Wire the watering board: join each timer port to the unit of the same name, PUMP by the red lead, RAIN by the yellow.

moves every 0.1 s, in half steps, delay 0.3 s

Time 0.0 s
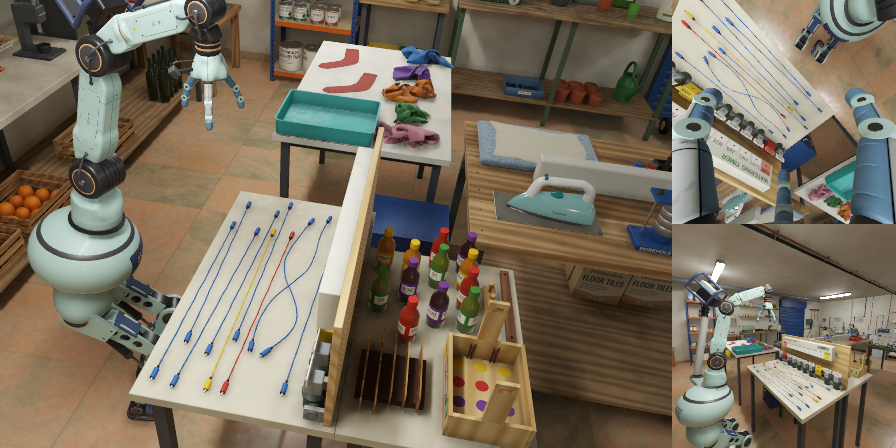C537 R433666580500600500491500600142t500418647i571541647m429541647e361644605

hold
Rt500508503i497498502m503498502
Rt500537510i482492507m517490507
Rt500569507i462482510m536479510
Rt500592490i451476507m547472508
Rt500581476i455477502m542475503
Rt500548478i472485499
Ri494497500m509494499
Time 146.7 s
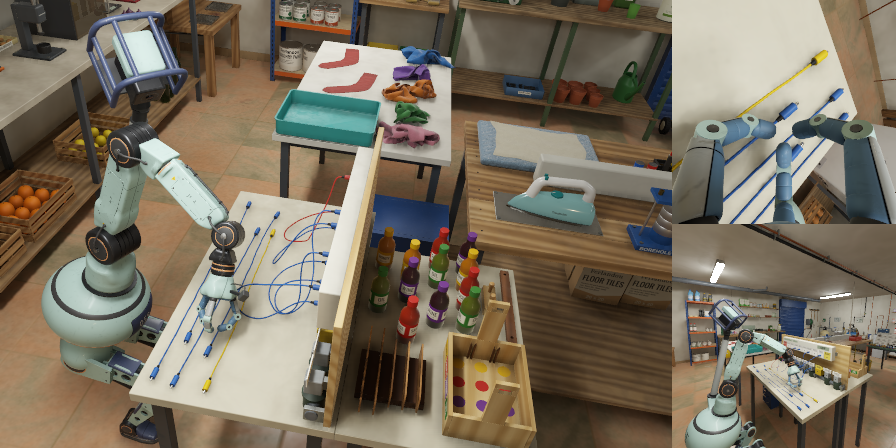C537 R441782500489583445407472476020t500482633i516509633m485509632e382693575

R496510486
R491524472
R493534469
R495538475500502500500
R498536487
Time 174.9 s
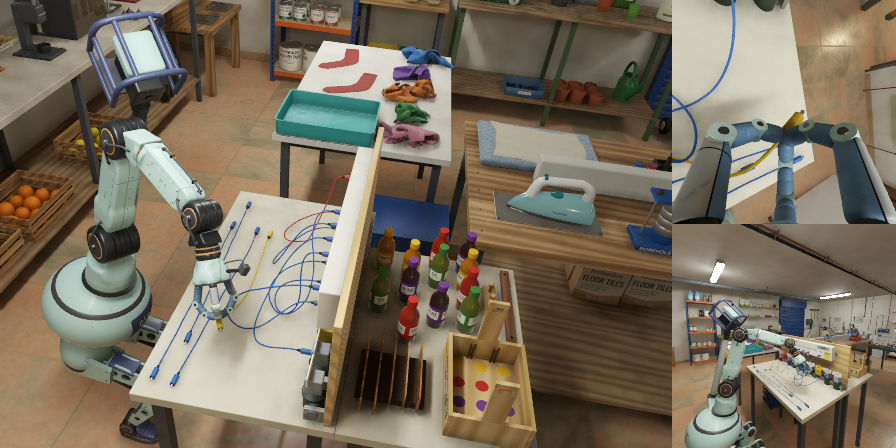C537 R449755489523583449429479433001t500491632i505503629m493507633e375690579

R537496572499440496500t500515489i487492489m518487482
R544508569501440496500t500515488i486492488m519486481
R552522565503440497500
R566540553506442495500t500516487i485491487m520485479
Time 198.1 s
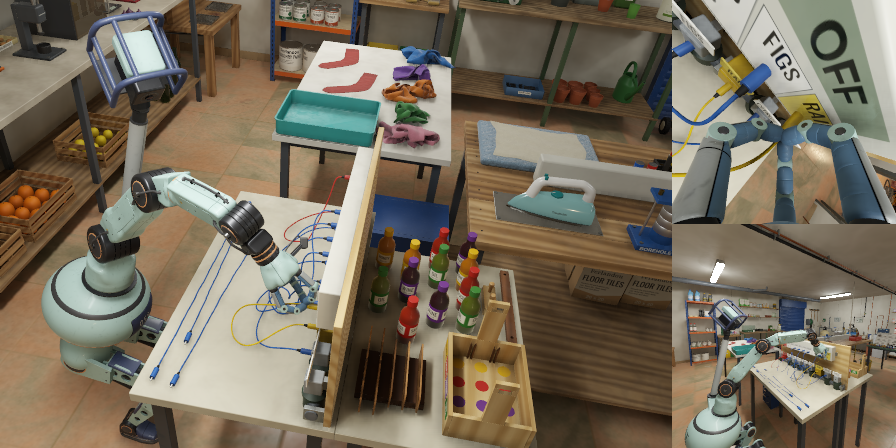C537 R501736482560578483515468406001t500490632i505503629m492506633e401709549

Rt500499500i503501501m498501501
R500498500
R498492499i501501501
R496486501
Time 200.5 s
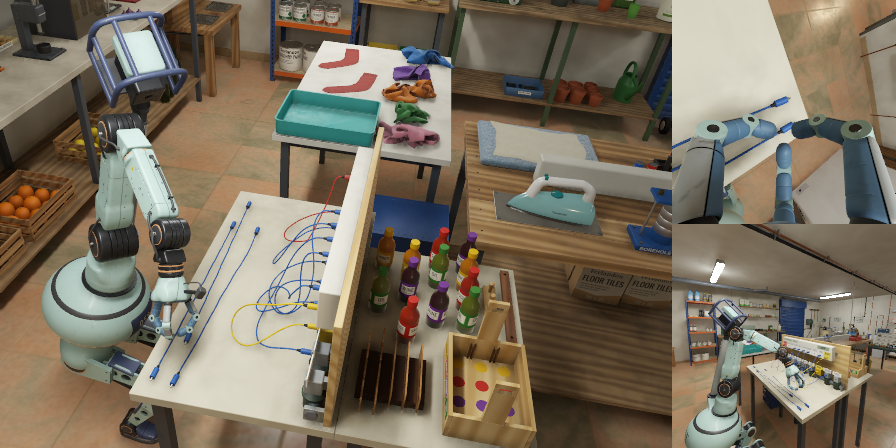C537 R419771481505583444413476457020t500482633i516509633m484509633e371690585

R495522496499504502500
R499508498
hold
hold
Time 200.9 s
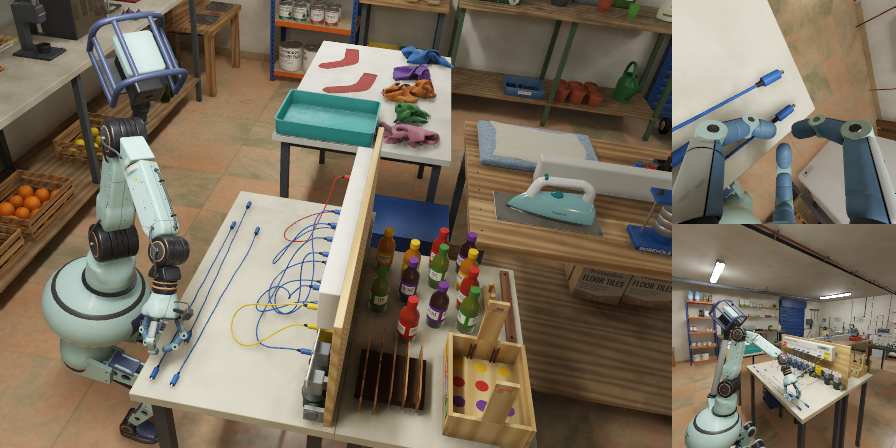C537 R411781480494583444409472469020t500482633i516509633m484509633e374690580

R500512487502504501500
R499526477500506500500
R499536477500506500500
R499536483500504500500
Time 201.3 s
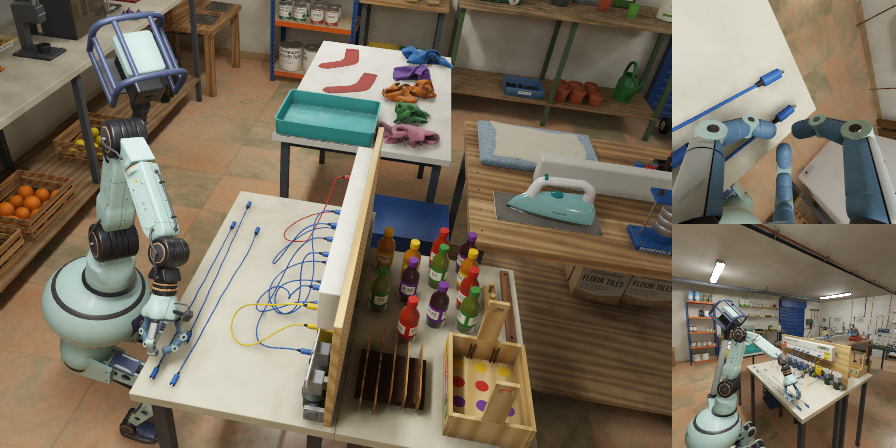C537 R411782479494583444409472469020t500482633i516509633m484509633e375690580

R500532492
R501526498
R500514500
hold
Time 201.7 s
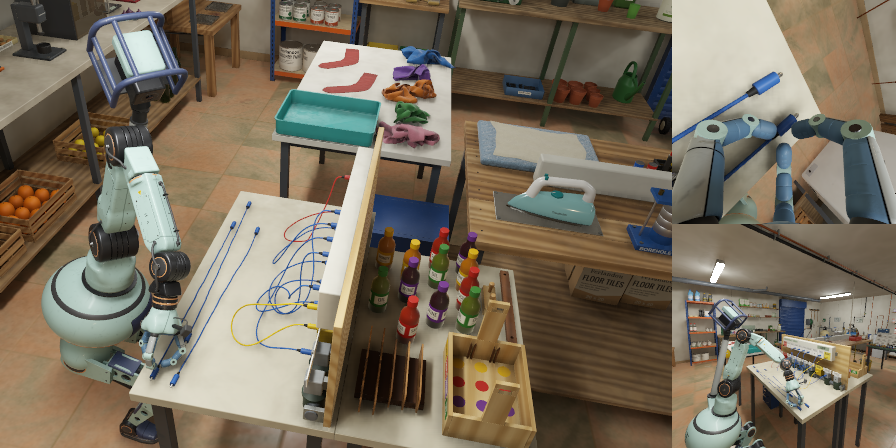C537 R411789475491583445408472473020t500482633i516509633m484509633e379692573

Rt500505500i495498500m504497500
hold
R498504499i495498500m504497500
Rt500504500i500500499m505497500
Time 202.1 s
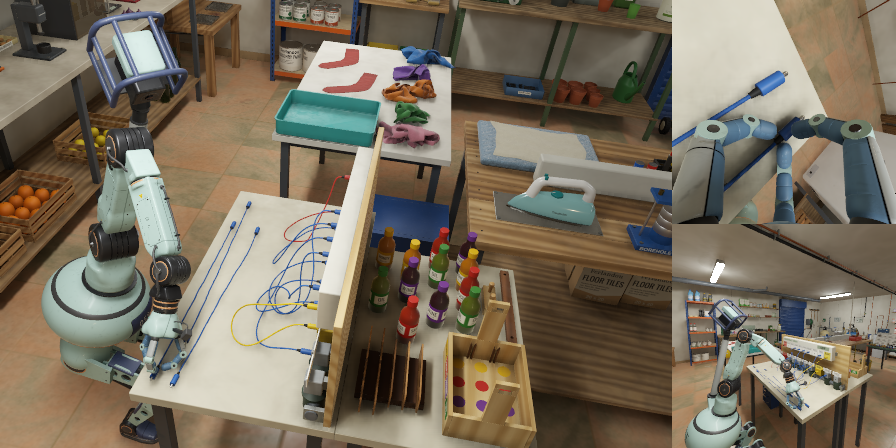C537 R411792474492583445408473473020t500482632i516509633m484509633e380693572

Rt500504500m501500499
Rt500502500m500500499
Rt500502497i494497497m505497496
R500502500
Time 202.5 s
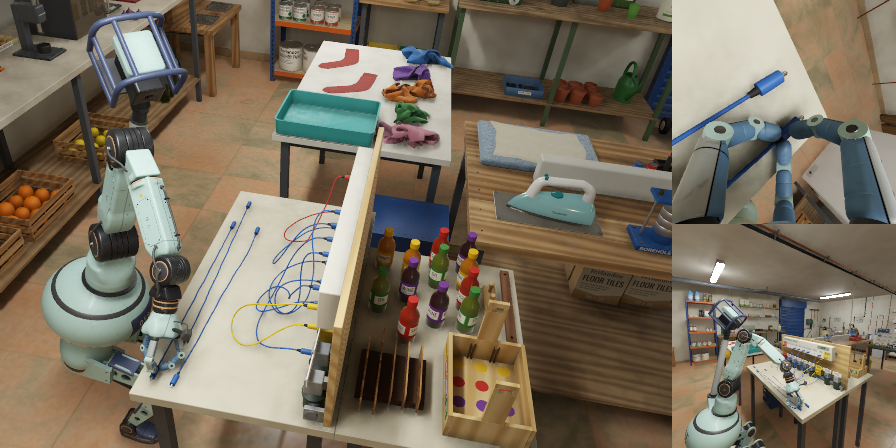C537 R411792474491583445408472473012t500488633i514508633m488507634e380693572

Rt500502498i493496498m505496497
Ri496498500
R501498498i498499501
R501488498i500500502
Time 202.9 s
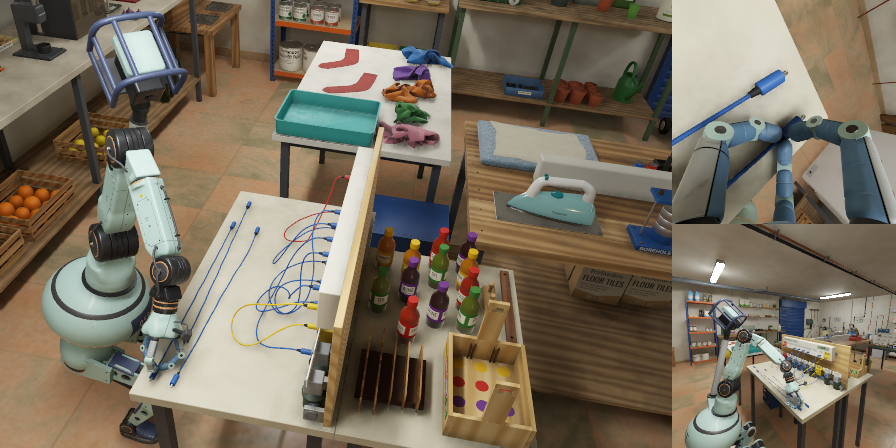C537 R411792475491583445408472473009t500489631i512507630m489507632e380693572

R501476498t500503497
R500468500t500505497i498499500m505496497
R500460500i497498499
R500456500i494497496m507496496
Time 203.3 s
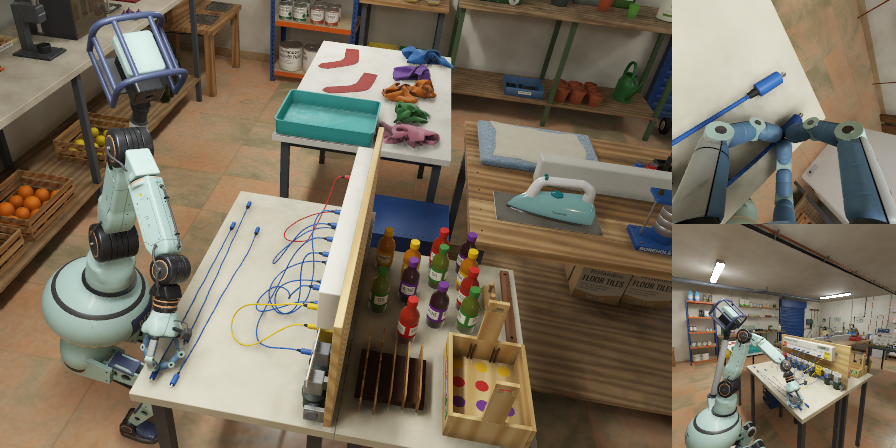C537 R411790474491583445408472473006t500489632i510506631m490506632e380692572

R500464500t500505497i494496496m508495495
R500482500t500506496i494496496m508495494
Rt500507496i496497497m508494493
Ri495498497m509493493
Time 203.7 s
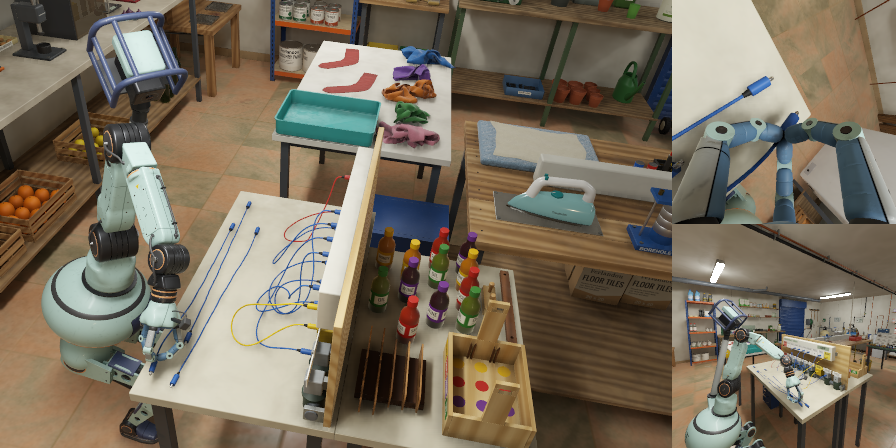C537 R411783474491583445408472473005t500489632i509505631m491506632e378691575

Rt500508495i494497496m510493492
R511492497500498500500t500508495m511492491
R533480493501490498500t500509494i493496495m512491490
R560476489506476493500
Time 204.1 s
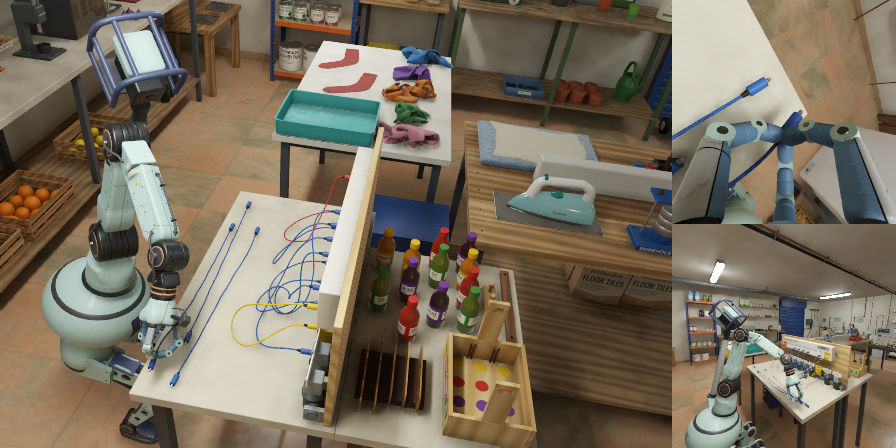C537 R411780474491583445408472473002t500490632i506503629m492506632e377691576

R582482483511462491500t500510493i492495494m513490489
R594490480512452489500
R594494478512446487500t500511492i490494492m514490487
R590496479512444487500t500512492m515489487
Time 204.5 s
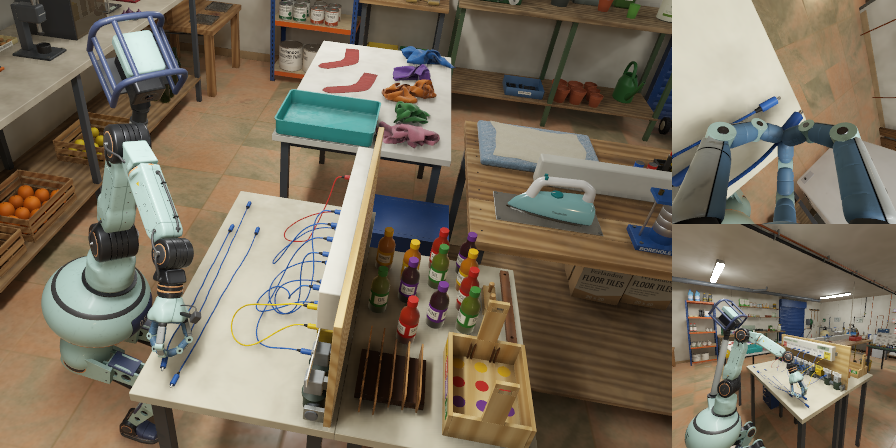C537 R418777473498584446410475464001t500491632i505503629m492507633e378692575

R587498480510444486500t500512491i489494491m516489485
R585498481508446486500t500513491i488493491
R583496481506444485500t500513490i488493490m517488484
R583498481503444484500t500514489i487492489m518488483
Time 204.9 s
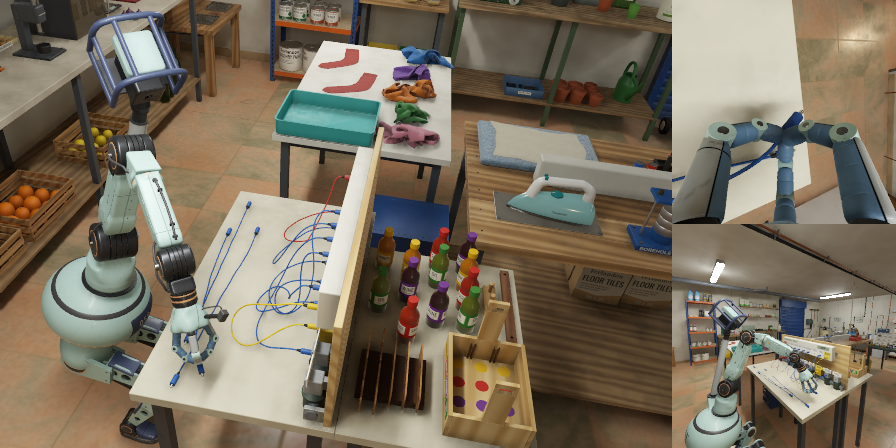C537 R439776469523588458429486431001t500491632i505503629m492507633e383694566

R581498480501444484500
R583498481499444483500t500515488i486492487m519487481
R583500481497446482500
R582500483495450482500t500516488i485491487m520486480
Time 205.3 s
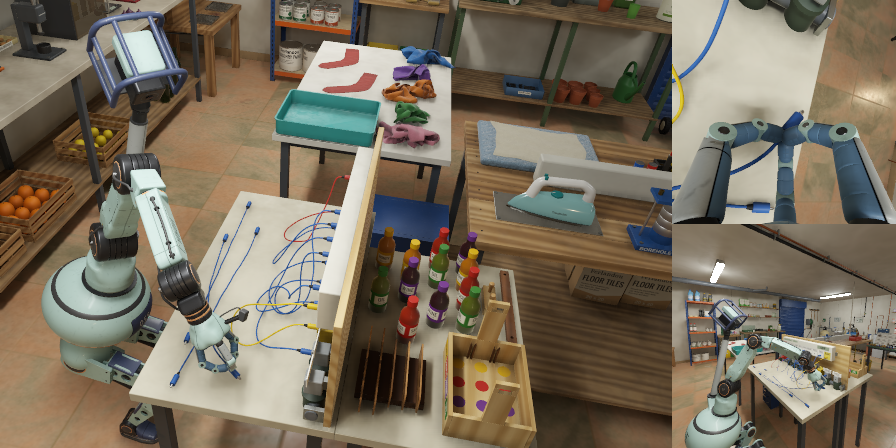C537 R460775465547586479467495406001t500491633i505503629m492507633e389700553

R576498483492454483500t500516487i484491486m521486479
R567500486494466486500
R555502489
R535500494
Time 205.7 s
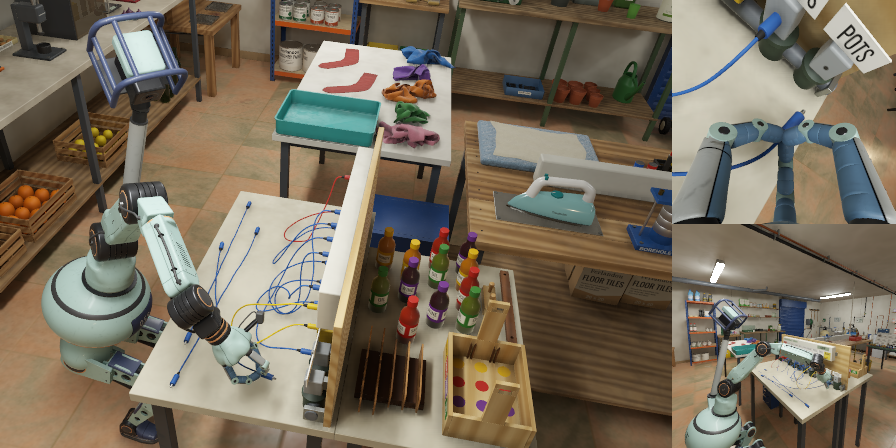C537 R478774462561579498504494400000t500491633i505503629m493507633e395712538

R513500498t500514490i487492490m517487484
Rt500512491i489493492m516488486
Ri489493491m516488485
Rt500513490
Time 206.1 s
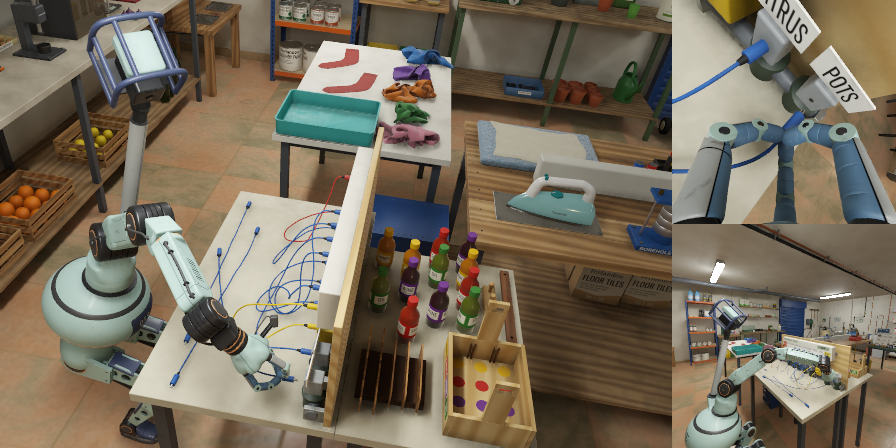C537 R489774460564577504515492401000t500491633i505503629m493507633e400722530

hold
R506498500t500514490i488493490m517488484
R519496499500498500500
R525496499t500514489i487492489m518487483
R522500496t500514489
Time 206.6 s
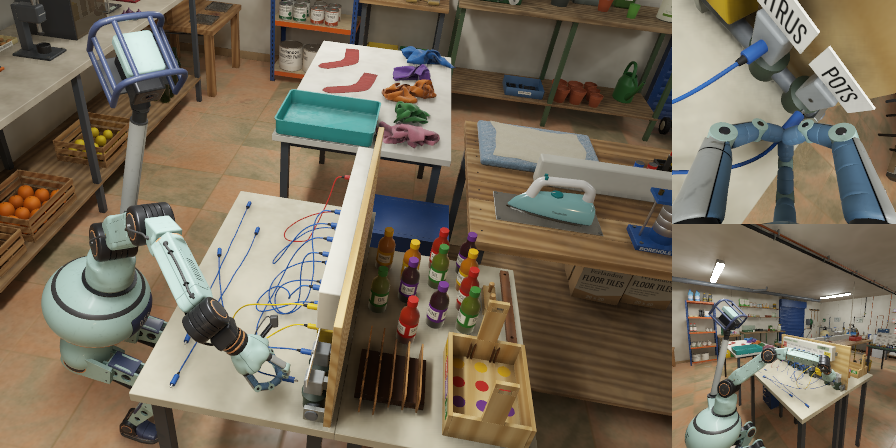C537 R489774460565576503515492401000t500491633i505503630m493506634e400722530

R520500496500500500500
R520500496t500515488i486492488m519487481
R524500497t500517487i484491486m521486479
R528502498t500518485i483490484m522485477
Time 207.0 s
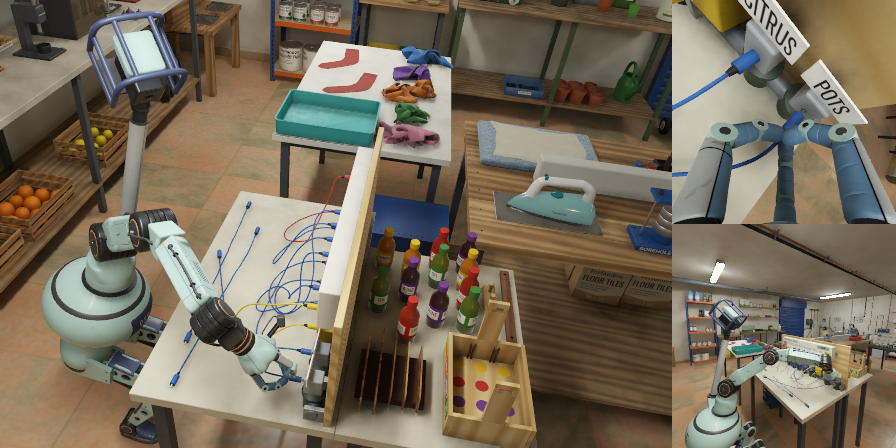C537 R493773460564576504516492402000t500491634i505503630m493507634e403725528

R524504497
hold
R515502498t500519486
R506502502
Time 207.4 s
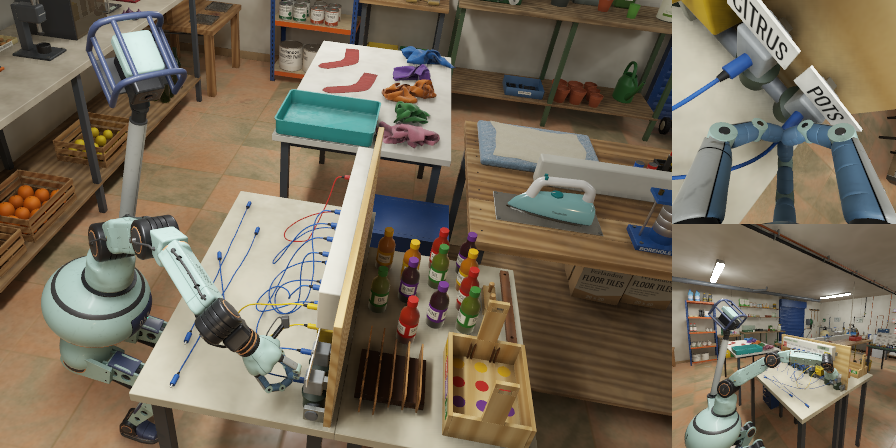C537 R495773459564577504516492402000t500491633i504503630m492506634e404729526

R499502502
hold
hold
hold
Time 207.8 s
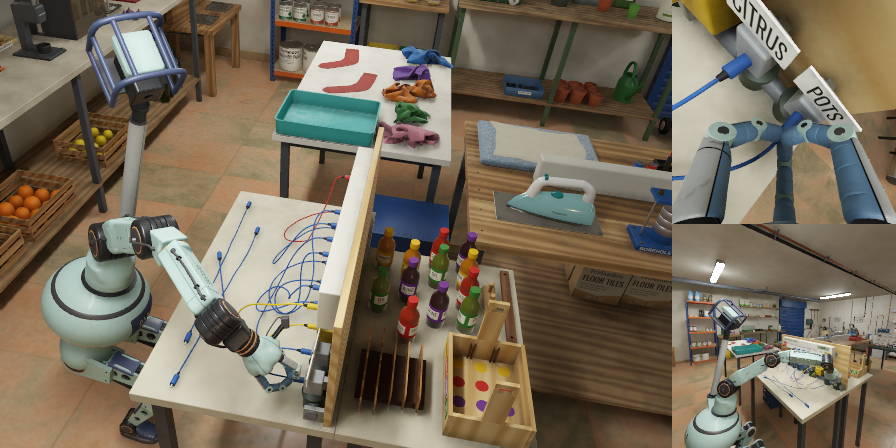C537 R495773459564577504516492402000t500490633i504502630m492506634e404728526

Rt500512490i490494490m516489484
Rt500500496i501501498m503497493
Rt500492499i510506502m493502498
Rt500490500i511506503m492503499
Rt500491501i511506504m491503500
Rt500496500i508504503m495502501
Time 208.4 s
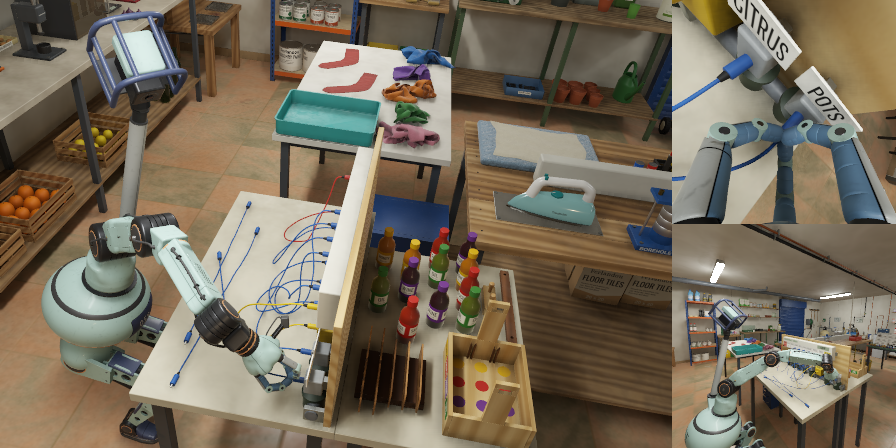C537 R495773459564576504516492402000t500491633i504503630m492506634e404728527

Rt500500499i503501501m499501500
R500498500t500501500i500500501
R498492499i499500500
R495486496
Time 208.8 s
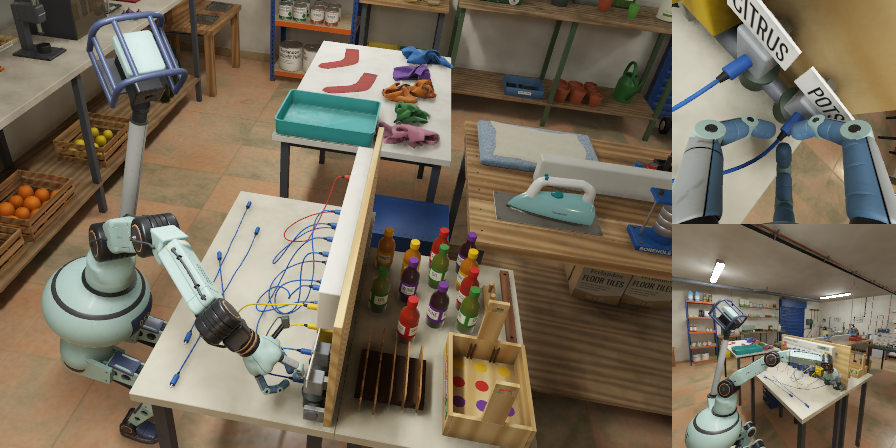C537 R495774459564576504515492402021t500481633i516509632m484509632e404728527

R492478493
R488470492
R476460495
R461450497
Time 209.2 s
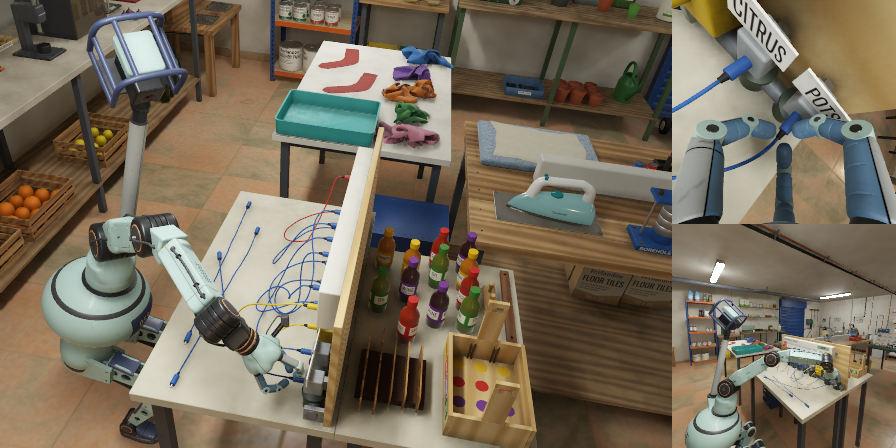C537 R495772459564576504515492402021t500482633i516509633m484509632e403728526

R445434496
R432420497
R425414501
R425422513499498502500
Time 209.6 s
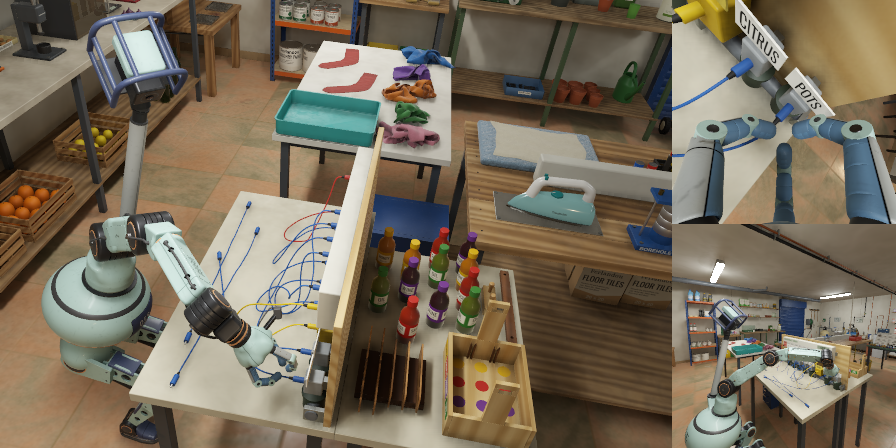C537 R489763458564576504515492402020t500482633i516509633m484509632e401725526

R433454549500490508500
R445490586499482512500
R456512606494472513500
R461524611492466512500
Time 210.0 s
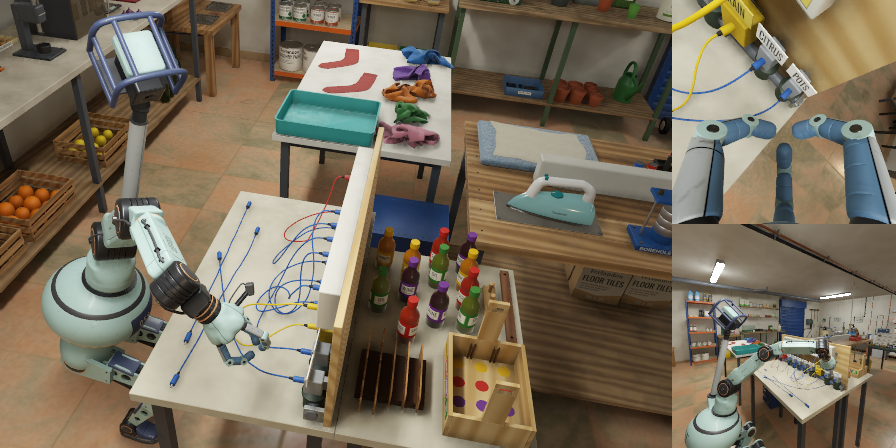C537 R474746458564577504516492402020t500482633i516509633m484509632e393716530

R465528611491460510500
R467530611489456509500
R467530611489452509500
R470530610488448507500
